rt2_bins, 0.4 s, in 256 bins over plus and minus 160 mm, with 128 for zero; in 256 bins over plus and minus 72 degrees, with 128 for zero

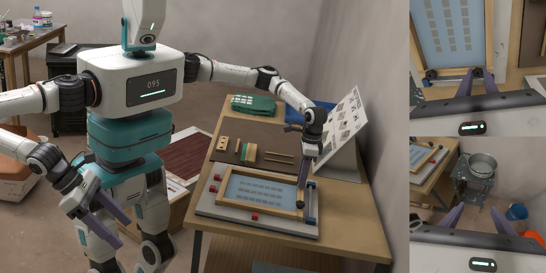R 450 -339 992, 54 45 -71, 64 -77 0, 80. L 514 401 888, 0 0 -100, -61 80 0, 29. Base. Camera 1178 -876 1719, -60 67 -45, 71 70 9

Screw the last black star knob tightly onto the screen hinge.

0 128 128 128 128 128 128 95 128 128 128 128 128 66 175 128 128 128
